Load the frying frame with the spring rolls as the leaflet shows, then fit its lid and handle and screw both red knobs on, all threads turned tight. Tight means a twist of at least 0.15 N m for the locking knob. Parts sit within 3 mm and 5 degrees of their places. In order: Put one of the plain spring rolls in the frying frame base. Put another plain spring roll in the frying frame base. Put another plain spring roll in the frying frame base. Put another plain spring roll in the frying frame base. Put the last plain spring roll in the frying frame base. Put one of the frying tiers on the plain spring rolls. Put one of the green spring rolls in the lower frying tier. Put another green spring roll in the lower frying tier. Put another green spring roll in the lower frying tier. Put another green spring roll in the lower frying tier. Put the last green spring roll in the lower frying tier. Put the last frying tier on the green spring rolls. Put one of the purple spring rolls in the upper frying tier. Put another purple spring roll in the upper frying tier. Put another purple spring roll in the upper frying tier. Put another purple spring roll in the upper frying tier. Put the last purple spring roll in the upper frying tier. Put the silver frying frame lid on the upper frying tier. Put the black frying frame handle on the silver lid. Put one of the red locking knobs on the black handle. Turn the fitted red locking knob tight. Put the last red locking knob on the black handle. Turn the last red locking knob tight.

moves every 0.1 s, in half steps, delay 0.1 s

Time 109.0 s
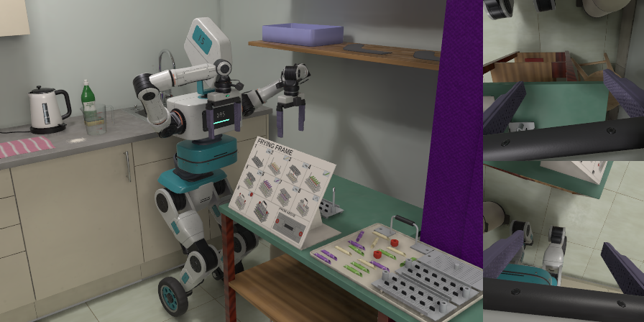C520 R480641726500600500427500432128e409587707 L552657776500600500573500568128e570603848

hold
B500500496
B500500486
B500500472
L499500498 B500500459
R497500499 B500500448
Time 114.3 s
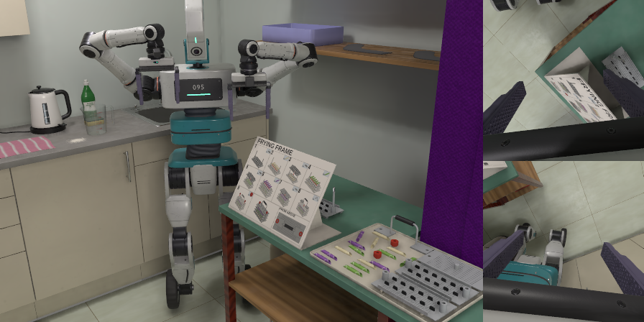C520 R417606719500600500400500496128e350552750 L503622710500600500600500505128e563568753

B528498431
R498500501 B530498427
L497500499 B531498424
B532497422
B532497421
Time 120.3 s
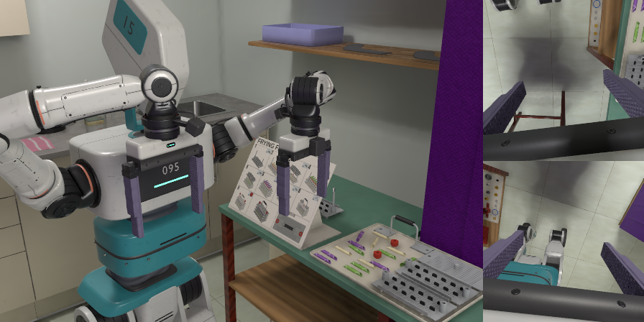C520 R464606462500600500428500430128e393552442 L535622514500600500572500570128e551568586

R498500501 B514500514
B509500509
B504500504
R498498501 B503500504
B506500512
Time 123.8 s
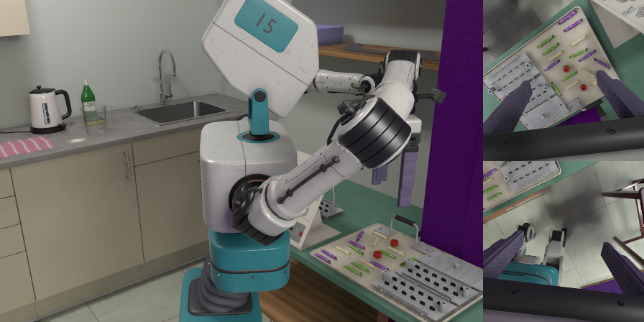C520 R578606493500600500505500400128e547552425 L589636586500600500478500598096e542575643

L526594542499456498460e497536518
L528594539499456498461e501536515
L528594539499456498500e503534510
L528594539501456497500
L528594541502456499500
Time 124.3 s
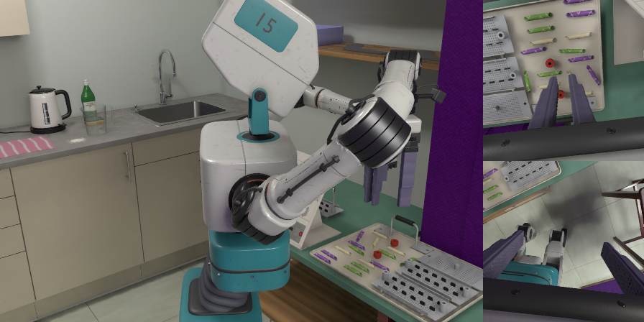C520 R578606493500600500505500400128e547552425 L596660596499600499442500582018e542584647

L528592541500456500500
L525588538499460498500
L521578533499468498500
L516556524501482497500
L511534515501494497500
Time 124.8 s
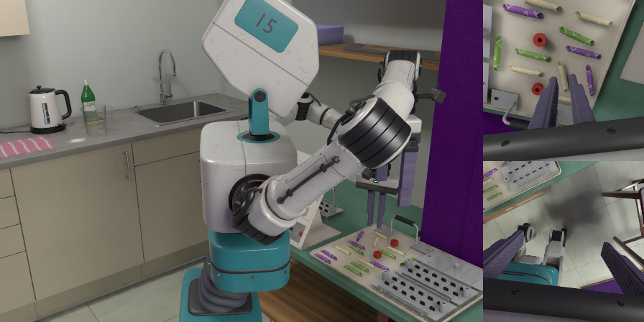C520 R578606493500600500505500400128e547552425 L604687608499600499414500550018e545595647

L506516506
hold
hold
hold
hold
L499520498500498500500e505502496
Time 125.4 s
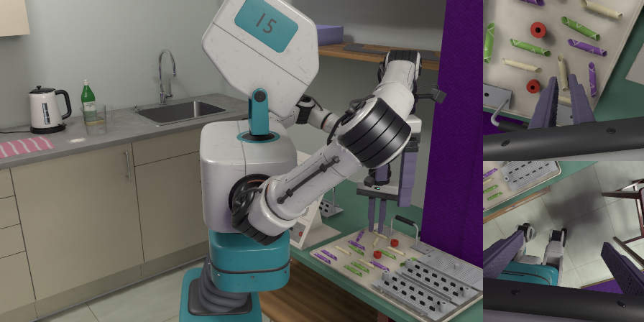C520 R578606493500600500505500400128e547552426 L605692610500600500412500548018e546597647

L499538498e512510492
L499544498e512514492
L500540500
L500526500
L500512500
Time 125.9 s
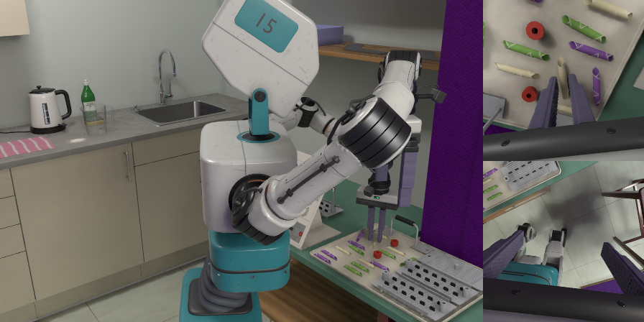C520 R578606493500600500505500400128e547552425 L605700609500600500412500547018e549599645

L500504500
hold
L500500500500500500496
hold
hold
hold
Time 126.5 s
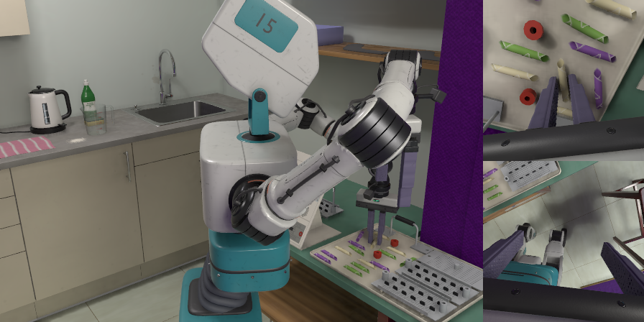C520 R578606493500600500505500400128e547552426 L605702609500600500412500547018e549600645

hold
hold
hold
hold
L500500500500500500497
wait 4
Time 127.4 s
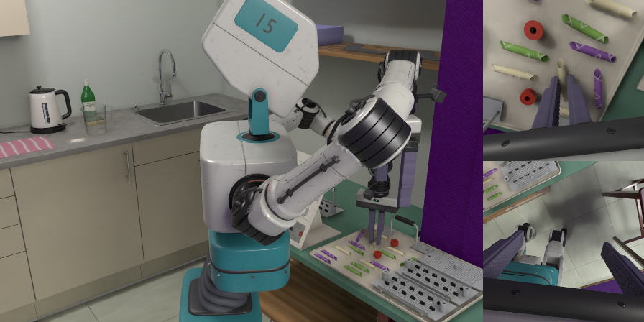C520 R578606493500600500505500400128e547552425 L605702609500600500412500547012e549600645

hold
hold
hold
L500476500
L498450501500496500500
L500422506500480500500
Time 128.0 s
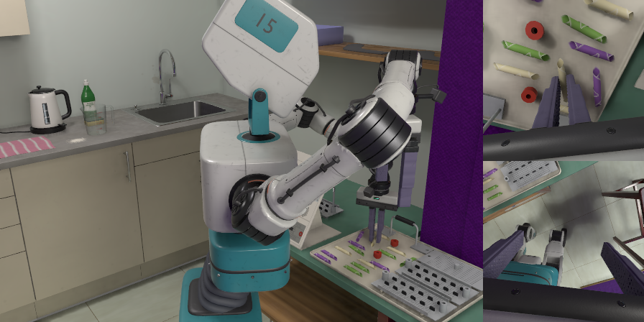C520 R578606493500600500505500400128e547552425 L605699609500600500412500547012e548599645

L499410517500464500500
L496418539498448501500
L493438561499438503500e457478524
L490462579501434502500e457488524
L489480590501434502500e456500525
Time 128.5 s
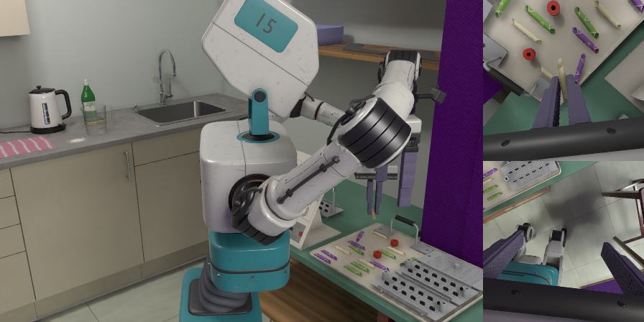C520 R578606493500600500506500400128e547552425 L604679620501600499400501504012e539592651

L486488593500434500500e459502522
L482490592500434500500e455508523
L477488590500434500500e457518523
L470490590501434502500e456522521
L468488588503436501500
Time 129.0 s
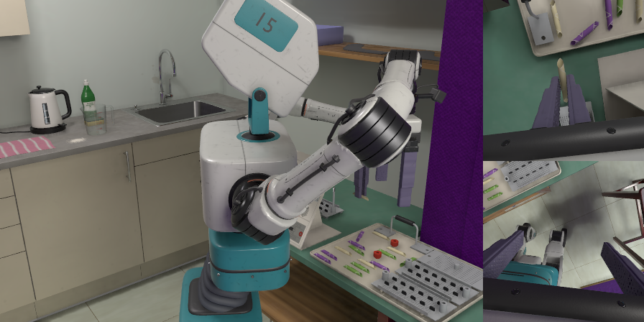C520 R578606493500600500506500400128e547552425 L599675645500600499418500443012e527594658

L463488588503436501500
L458488583500434500500
L453488583500434500500
L450488579502434499500
L447488576503434501500
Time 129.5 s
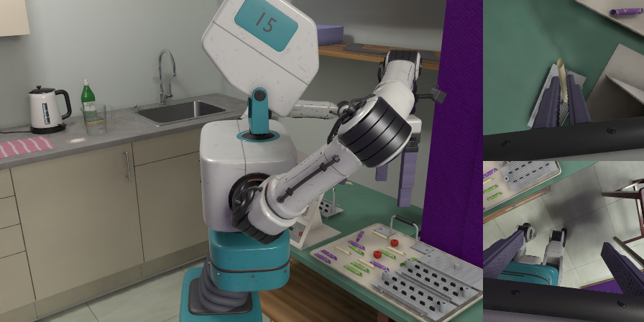C520 R578606493500600500505500400128e547552425 L587672669500600499468499405012e513599662

L442488574501434502500
L439488571500434500500
L436490567500436500500
L435492564501436502500
L435500559501442502500e461524498
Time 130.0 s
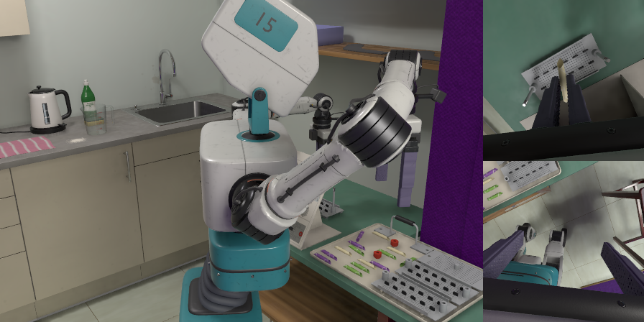C520 R578606493500600500505500400128e547552425 L572669687501600499525499403012e500604663

L442512553501452502500e465524497
L461522534501472502500e478516497
L482524516503490501500e489506497
L495516504e496504499
L500506500500500500500
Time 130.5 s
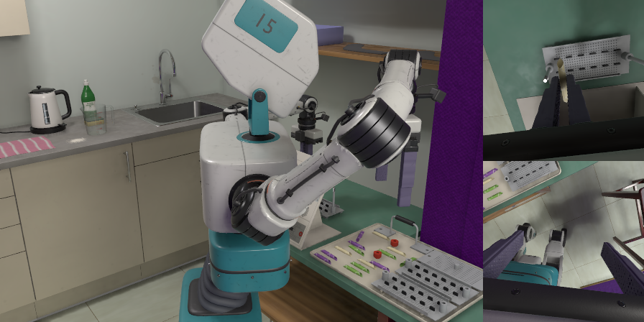C520 R578606493500600500506500400128e547552426 L559672698500600500558500418012e493608663

hold
L500500500
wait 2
L500520500
L502542499
L502566499
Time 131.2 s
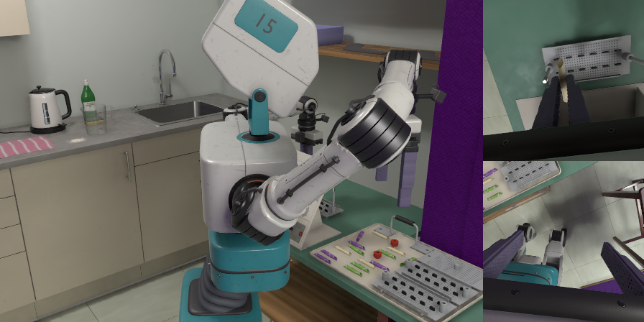C520 R578606493500600500505500400128e547552426 L559675698500600500558500418012e493609663

L502584499
L502584499
L500572500
L500554500
L500536500
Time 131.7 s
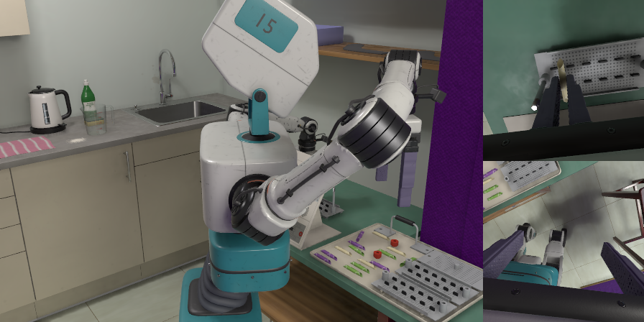C520 R578606493500600500505500400128e547552426 L559693698500600499558500418012e496607663

L502522499
L502512499502500499507
hold
hold
hold
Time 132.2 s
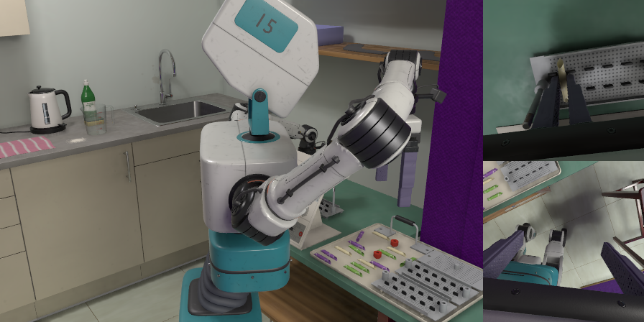C520 R578606493500600500505500400128e547552425 L560701698500600500558500418012e498607663

hold
hold
L500478500
L500452500
L499426498500508500500
L503410495498516501500
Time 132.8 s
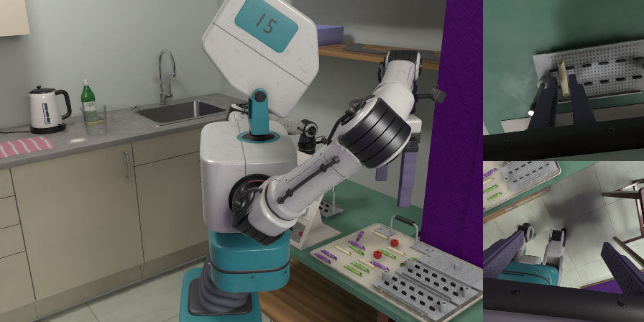C520 R578606493500600500505500400128e547552426 L560694698500600500557500418019e496607663

L519410481498522501500
L536422463501530502500
L551446443501534502500
L564470431500534500500
L567488423498534501500
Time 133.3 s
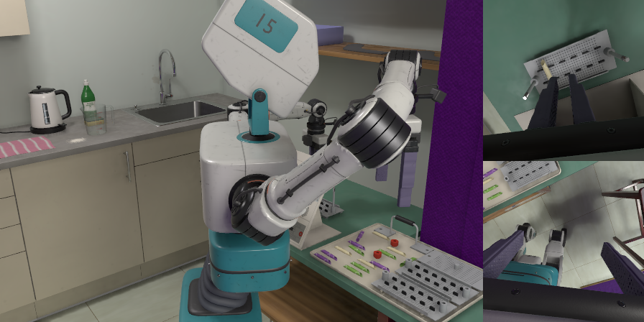C520 R578606493500600500505500400128e547552426 L569674688500600500534500406019e496606663

L567498421498532501500
L564500420500532500500
L561500417500534500500
L555500412500534500500
L551500412499532498500
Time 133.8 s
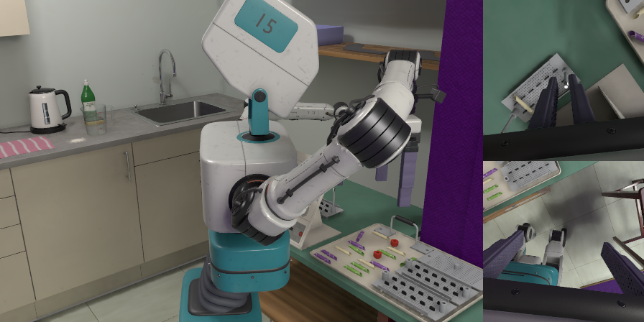C520 R578606493500600500505500400128e547552426 L585673668500600501506501400019e510601663

L544500408497532499500
L536500404498534501500e550484486
L526500401500534500500e546484485
L516500400499532498500e535486486
L499500399497532499500
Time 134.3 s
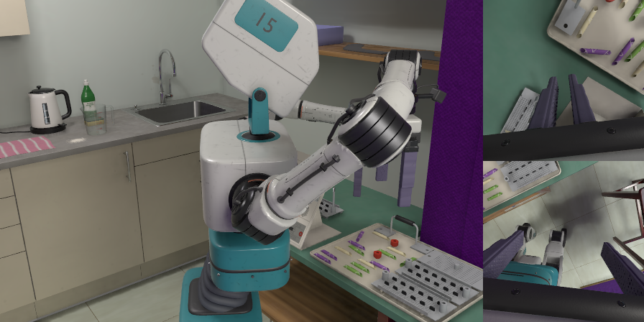C520 R578606493500600500505500400128e547552425 L597673639500600501471501404019e524597659

L486498399498532501500
L470500402500532500500
L457500409500534500500
L445500415498534501500
L438506421498532501500e500492500
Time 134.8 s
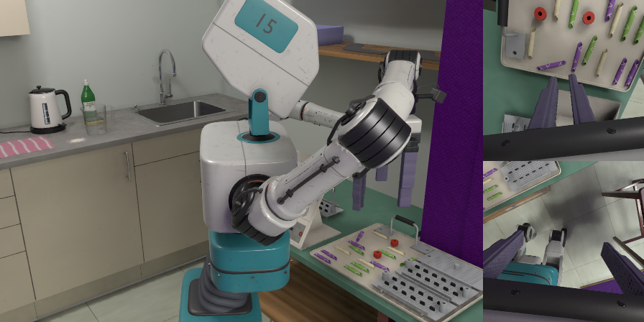C520 R578606493500600500505500400128e547552426 L591673615501600501445501417019e530596657

L441526435498532501500
L449546447498530501500
L466568467499526503500
L484576484499522503500
L494560494498512501500
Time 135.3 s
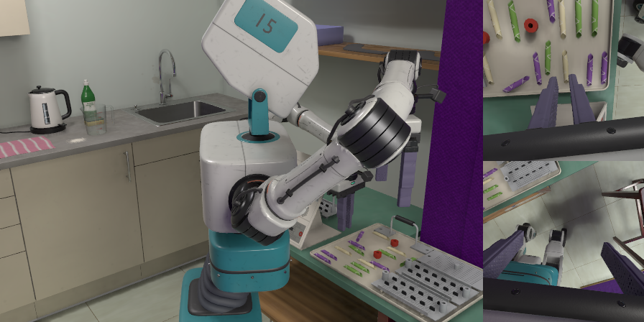C520 R578606493500600500505500400128e547552426 L577685598500600501422501438019e532597656

L499536498497504499500
L500516500
L500506500500500500500
hold
hold
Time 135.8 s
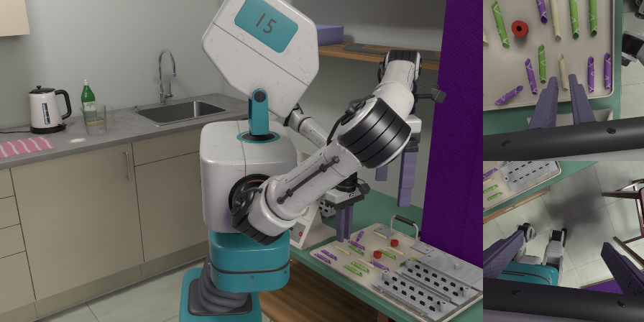C520 R578606493500600500505500400128e547552426 L576692597500600500419500441019e534601655

hold
L500518500500502500500
L502538499
L502544499
L500540500
L500526500e507502496
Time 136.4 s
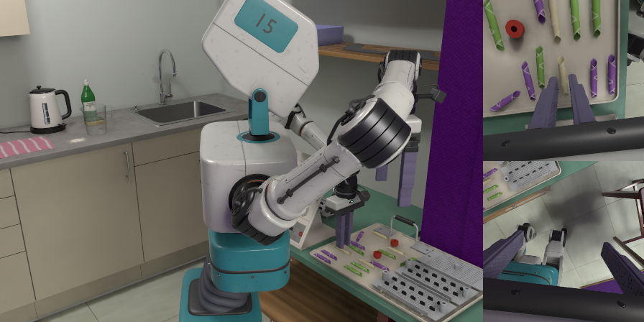C520 R578606493500600500505500400128e547552426 L576699597500600500419500442019e536603654

L500514500
hold
hold
L500500500500500500493
hold
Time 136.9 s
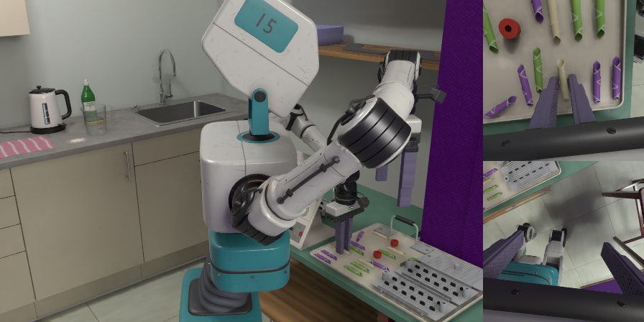C520 R578606493500600500505500400128e547552426 L576703597500600500419500442019e537604653

hold
hold
hold
hold
hold
hold
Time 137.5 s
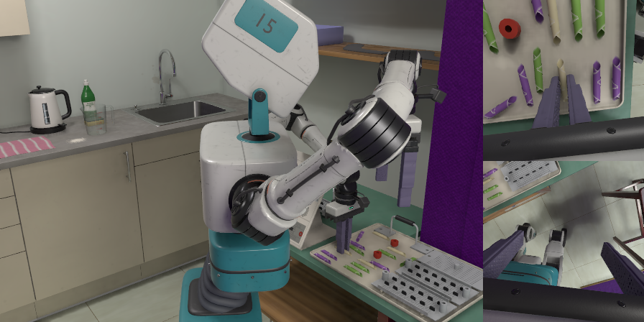C520 R578606493500600500505500400128e547552426 L576703597500600500419500442012e537604653

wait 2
L500478500
L503454501
L509430510500490500500
L518420522500478500500
L535432541500466500500
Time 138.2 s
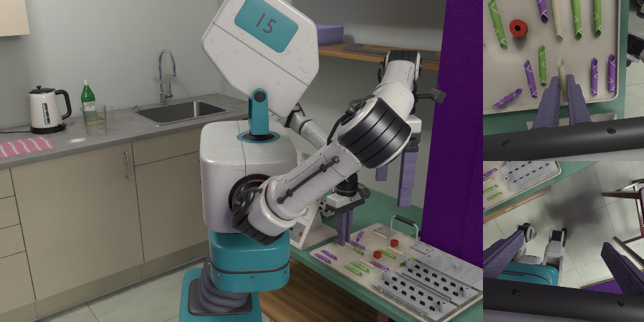C520 R578606493500600500505500400128e547552426 L577693598500600500421500439012e534601655

L552454561500456500500
L556470574501450502500
L554476581501450502500e492492502
L547478586500450500500e489490504
L540478590502450499500
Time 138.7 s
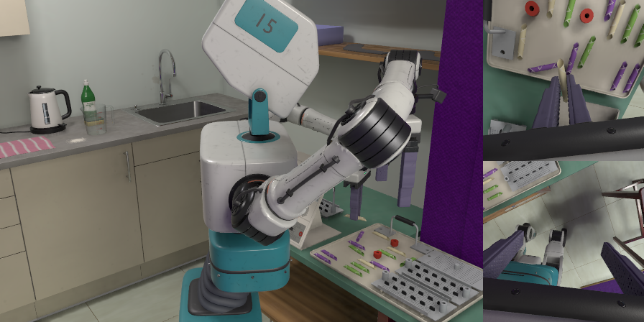C520 R578606493500600500505500400128e547552426 L590680615500600500452499412012e529598657

L527478594502450499500
L513478597502450499500
L496476598502450499500
L483476596502450499500
L471478592502450499500
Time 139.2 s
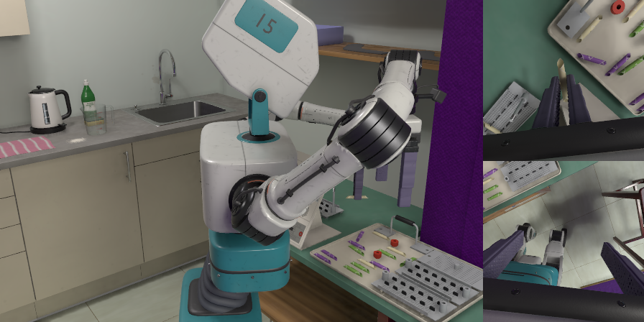C520 R578606493500600500505500400128e547552425 L595674641500600500499500400012e523598659

L460478589502452499500
L450480586500452500500
L444484579500452500500
L447496570503458501500
L454510557503470501500
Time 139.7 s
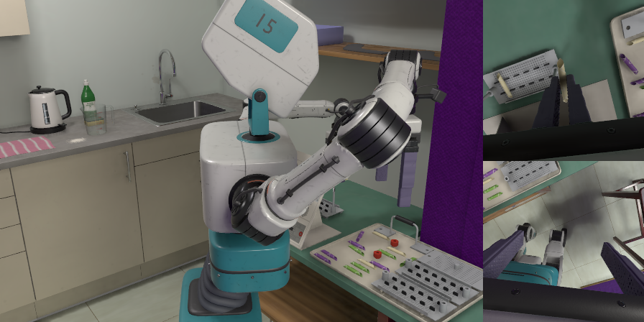C520 R578606493500600500505500400128e547552425 L585669664500600499541499409012e508602663

L471520535500484500500
L488522514500494500500
L497514503
hold
L500500500
